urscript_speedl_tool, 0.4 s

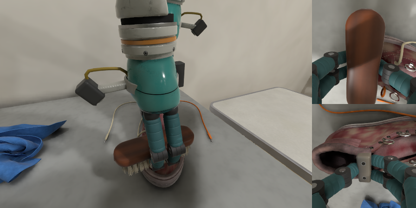R -2 110 318, -15 98 12, 15 14 -98, 12, tips 0 -14 145, 12 15 146, -12 14 146. L 0 175 164, 5 100 1, -32 0 95, 27, tips 0 22 144, 12 -22 146, -12 -22 145. Base. Head -12 30. Camera 1059, 0 50 86, 100 0 0

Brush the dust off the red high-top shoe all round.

speedl(in_tool([0.000, 0.000, 0.000, 0.00, 0.00, 0.00]), a=5) # right
rq_move(255) # right
set_thumb([0.000, 0.000, 0.000]) # right
set_index([0.000, 0.000, 0.000]) # right
set_middle([0.000, 0.000, 0.000]) # right
speedl(in_tool([0.015, -0.006, 0.000, 0.00, -0.16, 0.00]), a=5) # left
rq_move(231) # left
set_thumb([0.000, 0.000, 0.000]) # left
set_index([0.000, 0.000, 0.000]) # left
set_middle([0.000, 0.000, 0.000]) # left
set_base([0.000, 0.000, 0.000])
set_head([0.00, 0.00])
